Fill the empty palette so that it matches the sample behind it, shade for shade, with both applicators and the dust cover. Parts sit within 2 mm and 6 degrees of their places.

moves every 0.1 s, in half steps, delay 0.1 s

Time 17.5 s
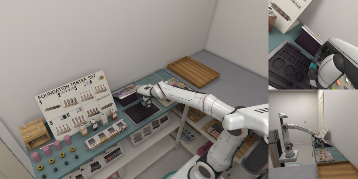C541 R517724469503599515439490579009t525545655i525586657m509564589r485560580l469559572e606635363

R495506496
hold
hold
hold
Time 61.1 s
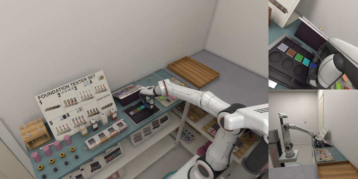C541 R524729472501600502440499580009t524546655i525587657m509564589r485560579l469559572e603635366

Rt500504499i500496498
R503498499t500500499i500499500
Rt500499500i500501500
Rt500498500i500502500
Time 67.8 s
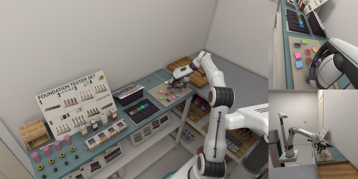C541 R581719507498600501400498506008t525545655i525586657m509562590r486558581l469559573e608646407

R423496453506538505500
R424496451507536504500
R422496451507536504500
R421498452507536504500
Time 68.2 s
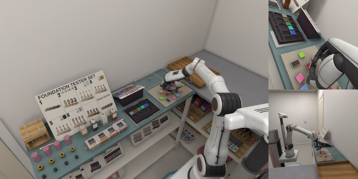C541 R562719496498600506407496537009t525545655i525586657m509564589r486560580l469560572e603637381

R422500455505536503500
R425502457506534501500
R428504456506534501500
R436506462506530501500
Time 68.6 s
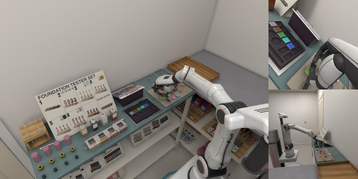C541 R546720487500600510420494560009t525545655i525586657m509564589r486560580l469560572e604635367

R444510468506524501500
R448512470504522502500
R453516473504520502500
R463524480504516500500
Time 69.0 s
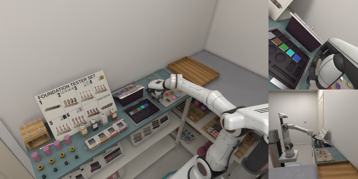C541 R536722481501599512432492573009t525545655i525586657m509564589r486560580l469560572e605635363

R476524486502510501500
R488512492
hold
hold
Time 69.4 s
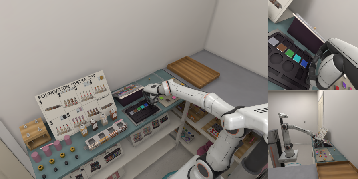C541 R530726478503599514439491578009t525545655i525586657m509564589r486560580l469560572e605635363

hold
hold
R502500501
hold
R502500501
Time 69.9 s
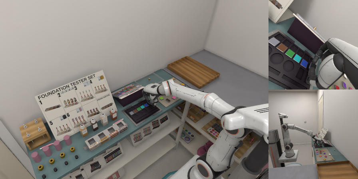C541 R530726478502599514438491578009t525545655i525586657m509564589r486560580l469560572e605635362

hold
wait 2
R501500498
R501504498
R501508498
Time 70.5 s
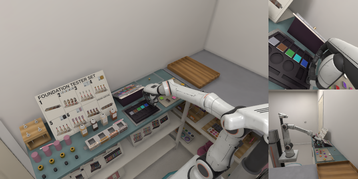C541 R530727478502599513438491578009t525545655i525586657m509564589r486560580l469560572e605635363

R501508498
R501504498
R501502498
R502500496
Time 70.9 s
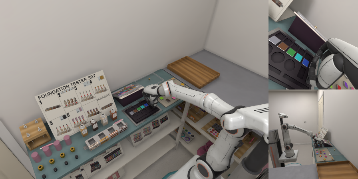C541 R530728477502599513439491578009t525545655i525586657m509564589r486560580l469560572e605635363

R500500496
R501500498497500501500
R502502501488500501500
R503504504483500503500
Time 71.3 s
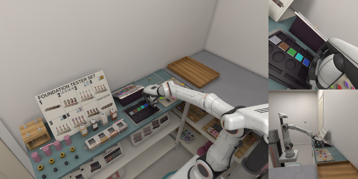C541 R530728477502599512439492578009t525545655i525586657m509564589r486560580l469560572e605635363

R503506504486500502500
R501504503490500502500
hold
hold
